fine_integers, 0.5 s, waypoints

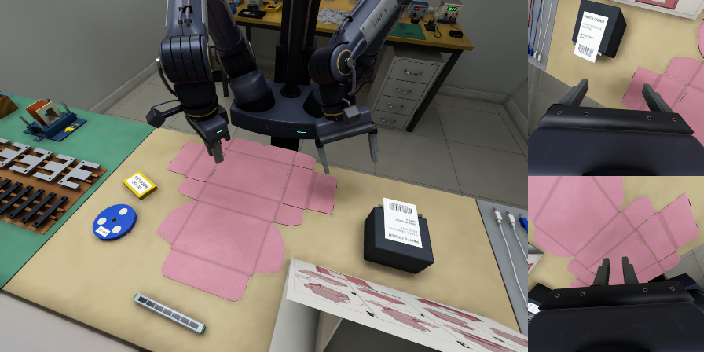R 524 -157 157, -4 6 -100, -71 -70 -1, 22. L 493 163 150, 28 39 -88, 16 -92 -36, 100. Base. Camera 906 7 554, -64 -8 -76, -14 99 2
52397,-15716,15681,-28625,11928,921,2219,49287,16275,14971,-27136,-1393,-4379,10000,0,0,0

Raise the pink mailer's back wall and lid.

61801,-26667,11793,-24079,19929,367,2219,44155,-2015,12243,-27573,-8,-10567,10000,2,8,5
